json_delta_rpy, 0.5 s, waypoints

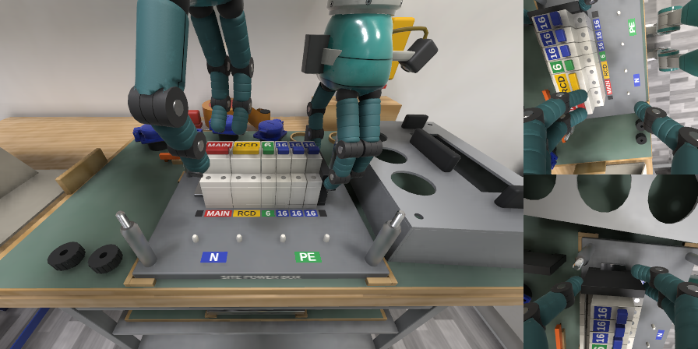R 415 -85 75, -2 1 -100, -99 -15 1, 59, tips 0 -40 145, 12 30 146, -12 44 147. L 353 41 138, 4 1 -100, -98 21 -3, 52, tips 0 35 145, 12 -34 147, -12 -34 147. Base. Head 0 37. Camera 194 0 214, 80 0 -60, 0 -100 0

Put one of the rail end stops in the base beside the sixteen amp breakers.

{"right": {"position": {"x": -2.7, "y": -0.1, "z": 20.2}, "rotation": {"roll": -0.5, "pitch": -1.0, "yaw": 3.0}, "grip": 0.41, "thumb": {"thumb_x": 0.0, "thumb_y": 7.3, "thumb_z": 0.0}, "index": {"index_x": 0.0, "index_y": -3.8, "index_z": 0.2}, "middle": {"middle_x": 0.0, "middle_y": -4.2, "middle_z": -0.1}}, "left": {"position": {"x": 0.0, "y": 0.0, "z": 0.3}, "thumb": {"thumb_x": 0.0, "thumb_y": -0.4, "thumb_z": 0.2}, "index": {"index_x": 0.0, "index_y": -0.3, "index_z": 0.0}, "middle": {"middle_x": 0.0, "middle_y": -0.2, "middle_z": -0.1}}, "base": {"forward": -0.2, "left": -0.2, "turn_left": 0.0}, "head": {"pan": 0.0, "tilt": -0.1}}
